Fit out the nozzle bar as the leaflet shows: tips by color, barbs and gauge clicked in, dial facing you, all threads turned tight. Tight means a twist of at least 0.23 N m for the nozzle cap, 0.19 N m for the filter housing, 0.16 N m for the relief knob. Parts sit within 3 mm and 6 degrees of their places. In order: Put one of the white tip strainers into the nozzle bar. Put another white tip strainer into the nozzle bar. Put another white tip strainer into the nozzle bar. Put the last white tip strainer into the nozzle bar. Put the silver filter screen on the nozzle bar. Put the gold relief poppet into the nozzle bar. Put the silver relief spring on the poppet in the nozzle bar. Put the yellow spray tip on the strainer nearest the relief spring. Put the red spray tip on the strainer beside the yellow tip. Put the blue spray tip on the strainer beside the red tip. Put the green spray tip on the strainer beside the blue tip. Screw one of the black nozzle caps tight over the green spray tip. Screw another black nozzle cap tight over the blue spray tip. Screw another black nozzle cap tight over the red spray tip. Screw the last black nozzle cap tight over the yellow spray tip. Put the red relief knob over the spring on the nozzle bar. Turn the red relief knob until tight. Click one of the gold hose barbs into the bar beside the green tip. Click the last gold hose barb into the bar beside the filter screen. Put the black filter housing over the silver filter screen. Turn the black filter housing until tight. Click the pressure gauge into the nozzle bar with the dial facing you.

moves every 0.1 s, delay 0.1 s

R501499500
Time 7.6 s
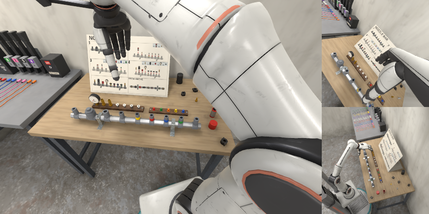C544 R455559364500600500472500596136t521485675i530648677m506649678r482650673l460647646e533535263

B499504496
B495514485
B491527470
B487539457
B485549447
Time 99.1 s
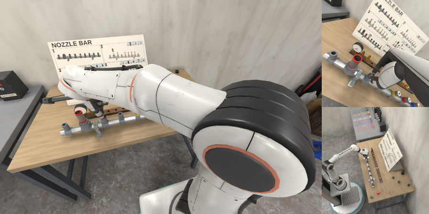C544 R426620359500600500473500596002t522549676i523580678m509564589r486561580l469560572e523535272

hold
Rt500504499i500496499
Rt500501500i500499500
R502499500500501500500t500499500i500501500
Rt500498500i500501500
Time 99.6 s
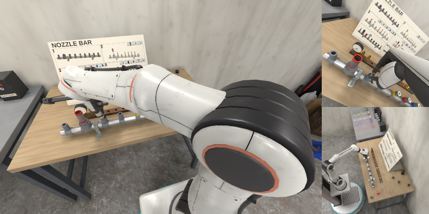C544 R426620359500600500474500596004t521547677i523582679m509564589r486561580l469560572e523535272

R501499499t500498500i500502500
R501498499t500497500i500503500
R501491500t500492500i499511499m500498506r500497504l501498504
R502484501t500487500i499515499m500499506r500496505l500498504
R507480504t500488500i499514500m499498511r500498508l501497508
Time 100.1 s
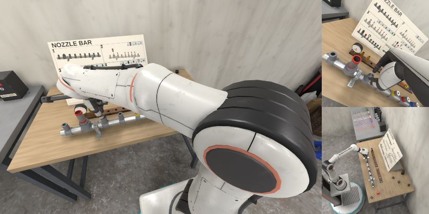C544 R426617359500600500474500596017t521539677i522592678m509563594r486558583l469558575e524535271

R514480509t500494500m499500506r500499506l500499505
R528488517m500501505l500500504
R539496525m500500503r500500503l501500502
R545504529m500500503r500500503l501500502
R546507530m500500503r500500503l501500502
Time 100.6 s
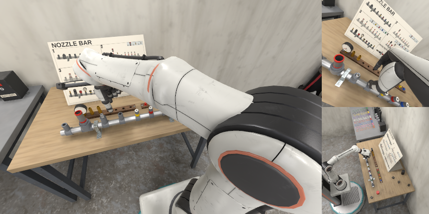C544 R442612370500600500473500596027t521533677i522600678m509562602r486557591l470556582e528535268

R545510529m500500503r500500503l500500502
R545511529m500500503
R545513529l500499501
R544513529l501499501
R544514528
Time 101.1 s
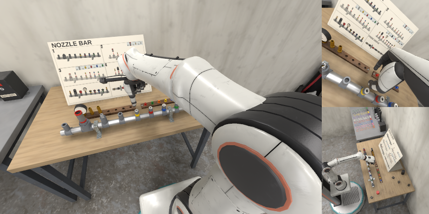C544 R466619386499600499473500596027t521533677i522600678m509562605r486557594l470556584e528535267

R544515528
R544516528
R544516528501500499500
R544517528
R543517528
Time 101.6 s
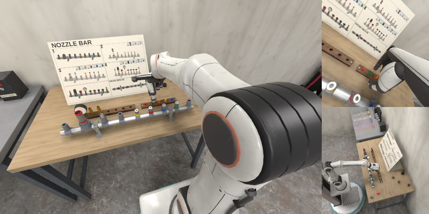C544 R489628402499600499473500596027t521533677i522600678m509562605r486557594l470555585e526535276

R541518527
R539518525
R528516517
R517511510
R508505504
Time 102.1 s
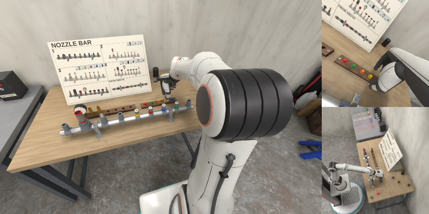C544 R507637414499600500473500596027t521533677i522600678m509562605r486557594l470555585e527537287

R502501501
hold
hold
hold
hold
hold
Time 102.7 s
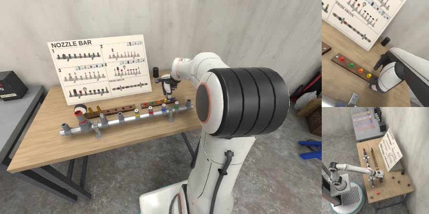C544 R507637414500600500473500596027t521533677i522600678m509562605r486557594l470555585e527537287

hold
R500499499
R499499498
hold
R500499499
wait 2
R498504501
R497509502
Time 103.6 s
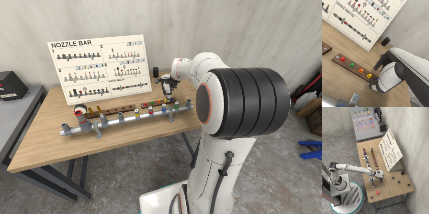C544 R506638414500600500473500596027t521533677i522600678m509562605r486557594l470555585e526537287

R497512501
R499511500
R501506499
hold
hold
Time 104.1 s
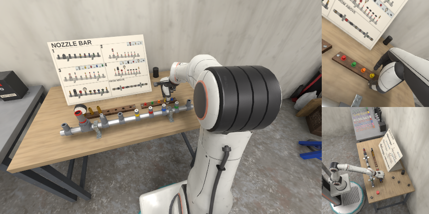C544 R506643414500600500473500596027t521533677i522600678m509562605r486557594l470555585e526537289

hold
Rt500503500i499496500
Rt500508500i500490500
Rt500512500i500486500
Rt500511500i501486500
Rt500511500i501492499
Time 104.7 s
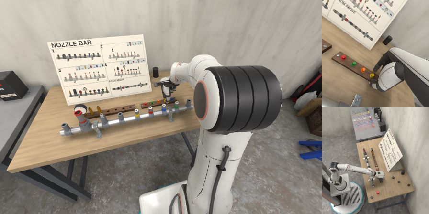C544 R506642414500600500473500596012t521542677i522588679m509562605r486557594l470555585e526537289

Rt500510500i501493499
Rt500501499i501494499m500500499r500500499l500500499
Rt500503498i501491498m500499495r500500496l500500496
R500498499l501500496
R500493499t501507498m500500495r500500496l501501496
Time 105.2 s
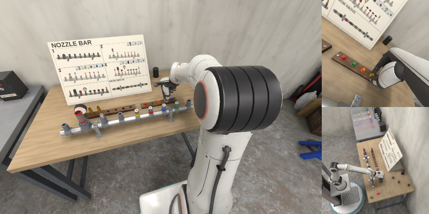C544 R506642414500600500473500596000t521549676i523578678m509562602r486557591l470555582e526537289

R498486497m500500495r500500496l501501496
R491479489r500500496
R482475480m500500496r500501496l500501497
R476474473m500500496r500501496l500501497
R472474468
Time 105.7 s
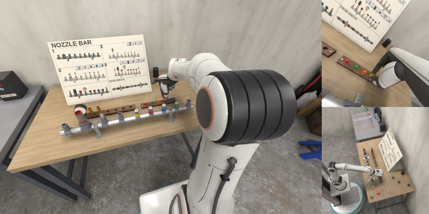C544 R500633408500600501473499596000t521549676i523578678m509562596r486557585l470557576e526535279

R471476467m500500496r499501496l500501497
R469477465
R469478465m500501497r499502498l500501498
R469479465
R469482465m500502498r500502499l500501499
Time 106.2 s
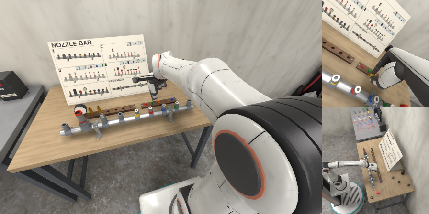C544 R484620390500600502473499596000t521549676i523578678m509563591r486559581l469559573e530535262

R468485464
R469490466
R472495469
R481502479
R490507489498499501500
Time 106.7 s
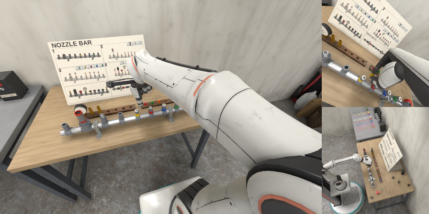C544 R468615372501600502474499596001t521549676i523578678m509564589r486560580l469559572e536536255

R496507496
hold
hold
R501499500500500500500
hold
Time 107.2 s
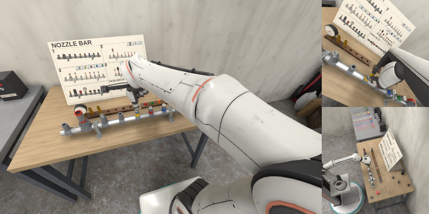C544 R467617371500600500473500596001t521549676i523578678m509564589r486560580l469559572e536536255

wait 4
R501500500
hold
hold
hold
R501502501
R501505501
R501507501
R501506500
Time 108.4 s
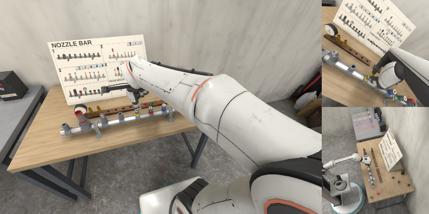C544 R467619371500600500473500596001t521549676i523578678m509564589r486560580l469559572e536536256

R501503500
hold
hold
Rt502504499i501496499
Rt500501500i500499500
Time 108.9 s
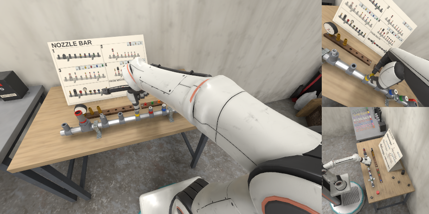C544 R467620371500600500473500596001t522549676i523578678m509564589r486560580l469559572e536536256

R500500500500501500500t500499500i500501500
Ri500501500
Rt500498500i500502500
R501498499t500498500i500503500
R501493499t500494500i499508500m500499502r500499502l500499502
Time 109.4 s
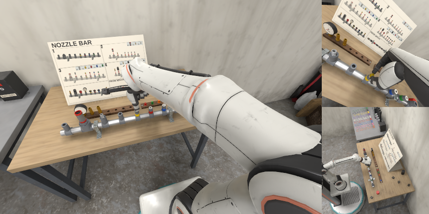C544 R467620371500600500474500596006t521546676i523581678m509564589r486560580l469559572e536536256

R501486501t500489500i498514500m500501505r500498506
R501481504t500486500i498517500m500499507r500499505l501497507
R503481508t500491500m499498511r500498509l501499504
R505492518t500497500l501498507
R507505529m500500503r500499506l501499506
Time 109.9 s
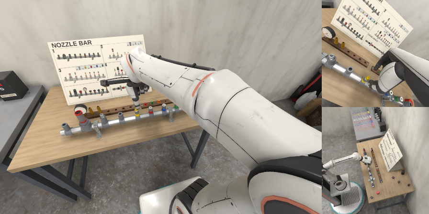C544 R468613377500600500474500596027t521533676i521600678m509562602r486557591l469556581e534535257

R509518536m500500503l501499505
R510525537m500500503r500500502
R511530537
R510531536m500500502l500500501
R509532533
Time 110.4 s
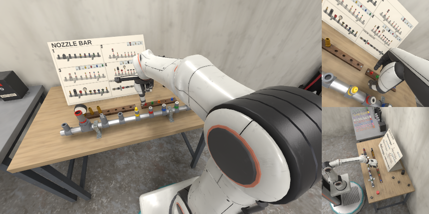C544 R473628397500600499473501596027t521533676i521600678m509561605r486557594l470556584e525535274

R508531529
R506523519502499500500
R504516510
R502507504
hold
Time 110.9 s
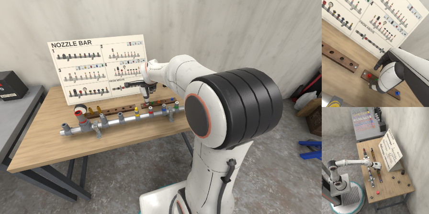C544 R475637404500600499472501596026t521533676i521600678m509561605r486557594l470556585e522536284

hold
hold
hold
hold
hold
R499504501
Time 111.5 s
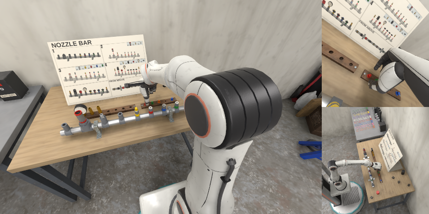C544 R475637405500600500472500596026t521533676i521600678m509561605r486557594l470556585e522536284

R497509502
R497512501
R499511499
R501507499
hold
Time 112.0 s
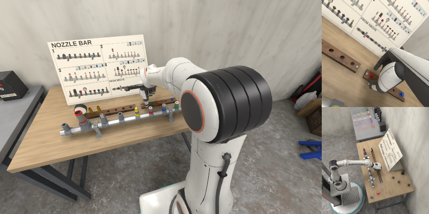C544 R474643405500600500472500596026t521533676i521600678m509561605r486557594l470556585e521537287

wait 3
Rt500502500i500498500
Rt500507500i500492500
Rt500511500i500488500
Rt500510500i501488500
Rt500509500i501488500
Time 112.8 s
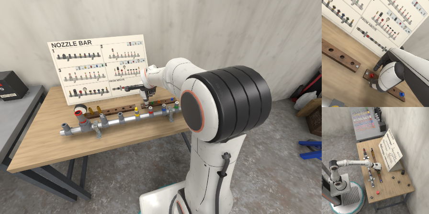C544 R474643405500600500472500596013t521542676i521591678m509561605r486557594l470556585e521537287

Rt500509500
Rt500508500i501495500
Rt500499500i500497499
Rt500502499i501493498m500500497r500501497l501500497
Rt501504498i501492498m500499495r500500496l501501496
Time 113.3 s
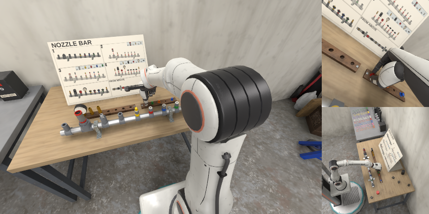C544 R474643405500600500472500596000t521549676i523580678m509562605r486557593l470556584e521537287

R500498499t501506498i501495499r500500496
R501492499t501507498i501495499m500500495r500500496l501501496
R502484497m500500495r500500496
R505474489m500500496r500501496l500501497
R508467479i501494498m500500496r500501496l500501497
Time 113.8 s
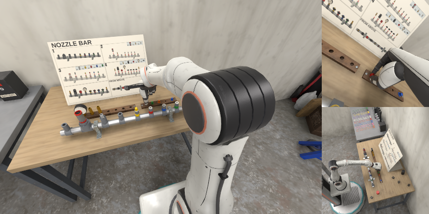C544 R474638404500600500473500596000t522550676i523579678m509561597r486557587l470557578e522536282

R511463470m500500496r499501496l500501497
R513465466499500500500m500500496r499501496l500501497
R514467464m500501496r499501497l500501497
R514471464
R514477464t501507498m500502498r500502498l500501498
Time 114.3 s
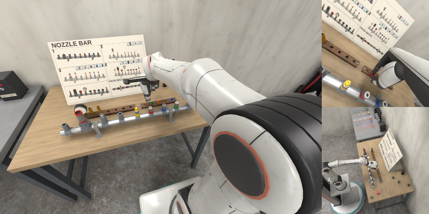C544 R480620388500600501473499596000t522550676i523579678m509562591r486559581l469559573e531535260

R512487468
R508498479
R504506489
R502507496
hold
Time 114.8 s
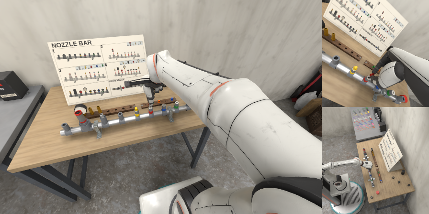C544 R484617376500600501473499596000t522550676i523579678m509564590r486560580l469560572e534537250

hold
hold
hold
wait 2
R501503500
R501506500
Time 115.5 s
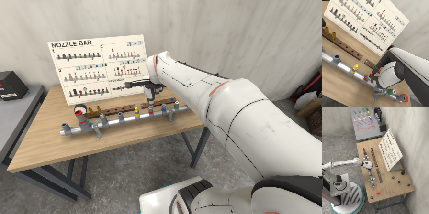C544 R485617376500600500473500596000t522550676i523579678m509564590r486560580l469560572e534537251

R501507500
R500506500
R500504500
hold
hold
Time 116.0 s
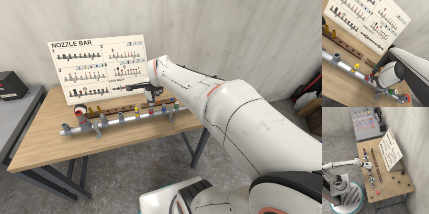C544 R484620376500600500473500596000t522550676i523579678m509564590r486560580l469560572e534536251

Rt501505499i500496499m500500499
R501500500500501500500t500502500i500499500m500500499
Rt500499500i500501500m500500501
Rt500499500i500501500m500500501
Rt500498500i500502500
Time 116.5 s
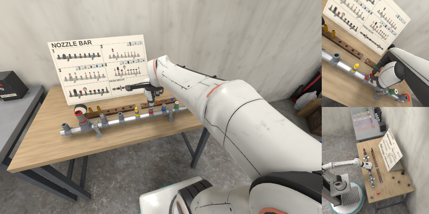C544 R485620376500600500473500596002t522549676i523580678m509564590r486560580l469560572e534536251

R500498500500501500500t500498500i500503500
R500492500t500494500i499508500m500499502r500499502l500499502
R501485500t500489500i498513500m500498507r500496504
R504481504t500485500i499516500m499501506r500498508l500498505
R508481509t500490500i499512500m499501506r500499506l501497508
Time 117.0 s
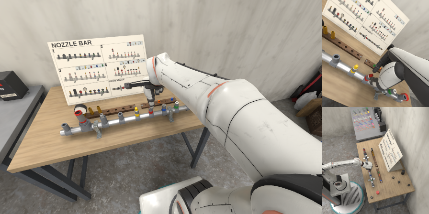C544 R485616376500600500474500597016t521540676i522591678m509562595r486557583l468559574e534537251

R517491519500499500500t500496500m500501505r500500504l501499505
R524503529r500500503l500501504
R529512535m500500503r500500503l501500502
R530518536m500500503r500500503l500500502
R530521536r500500503l501499502
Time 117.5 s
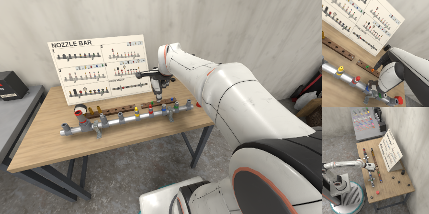C544 R496616390500600499473501596028t521533676i522601678m509563601r486557590l469557582e529535262

R529523535m500499502r500500503
R530525534
R528526533m499499502l501499501
R527526531
R524526528
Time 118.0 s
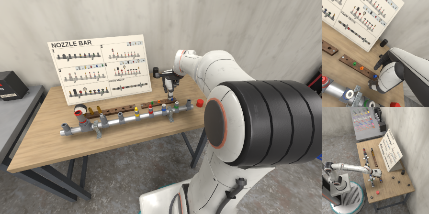C544 R512630410500600499473501596027t521533676i522601678m509562605r486557594l470556584e528536282

R517521520
R510514512
R505506504
hold
hold
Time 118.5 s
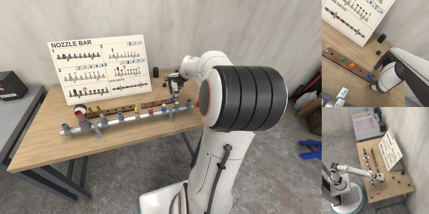C544 R518637417500600500473500596027t521533676i522601678m508562605r486557594l470556584e528537290

R499500499500499500500
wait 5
R500499499
hold
hold
R498503500
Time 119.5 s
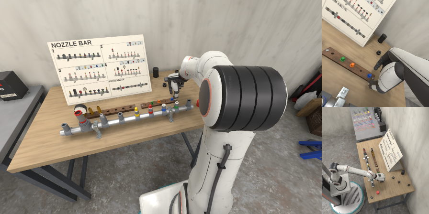C544 R517637417500600500472500596027t521533676i522601678m508562605r486557594l470556584e528537290

R497508502
R498512501
R499511500
R500506499
hold
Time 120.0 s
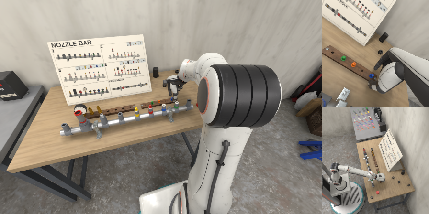C544 R516642417500600499472501596027t521533676i522601678m508562605r486557594l470556584e528538292

hold
hold
Rt500505500i500494500
Rt500511500i500489500
Rt500511500i500487500
Rt500510500i501487500
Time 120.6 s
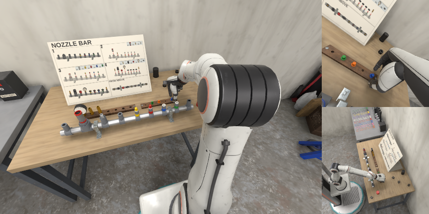C544 R516642417500600500472500596016t522540676i522593678m508562605r486557594l470556584e528538292

Rt500510500i501488500
Rt500509500i501494500
Rt500501500i500496499
Rt500503498i501493497m501500497r500500497l500500498
Rt500505498i501491497m501500495r500500496l501500496
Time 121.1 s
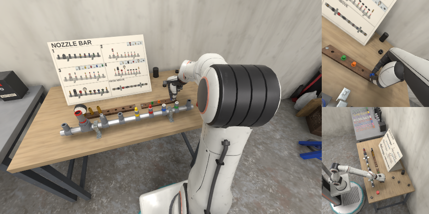C544 R516642417500600500472500596001t521549677i523581678m508562605r486557594l470556584e528538292

Ri501494498r500500496
R500495499t501507498m500500495r500500496l501501496
R500488498m500500496r500500496l501501496
R497478491m500500496r500501496
R492469478m500500496r500501496l500501497
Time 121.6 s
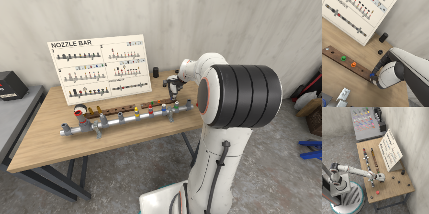C544 R516638416500600500472500596000t522550676i523579678m509562597r486557586l471557577e528537289

R487465468i501494498m500500496r499501496l500500497
R485465462m500500496r499501496l500501497
R484467459m500500496l500501497
R484470457
R483474456499500500500m500501497r500502498l500501499
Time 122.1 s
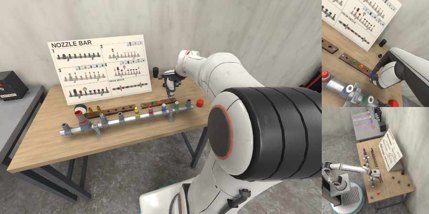C544 R509621398500600501473499596000t522550676i523579678m509563591r486558581l470558573e528535264

R484481458
R487492466
R492503479r499502499
R497508491
R499505497
